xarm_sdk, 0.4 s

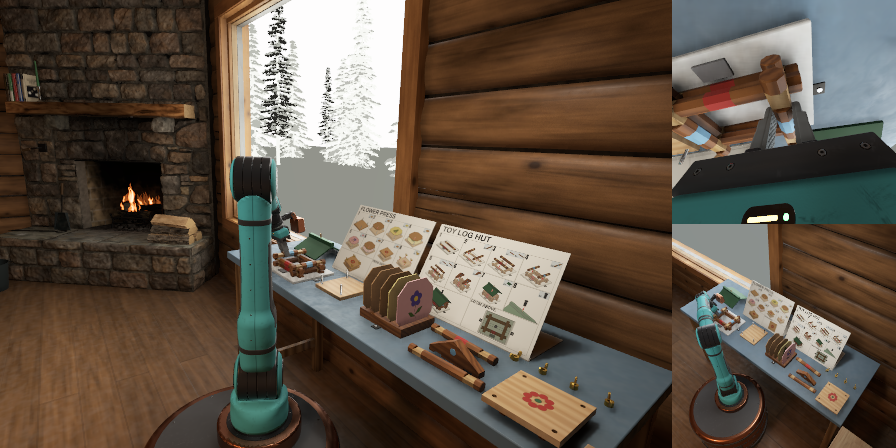R 416 404 62, 33 -2 -94, 7 100 0, 23. Base. Camera -448 -938 540, 63 74 -21, 76 -64 3
arm.set_servo_cartesian([416.0, 403.6, 62.3, 179.9, 19.4, 175.9])
arm.set_gripper_position(177)
base.move(0.0, 0.0, 0.0)

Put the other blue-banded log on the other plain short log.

arm.set_servo_cartesian([415.2, 403.6, 54.4, 179.9, 19.5, 175.9])
arm.set_gripper_position(0)
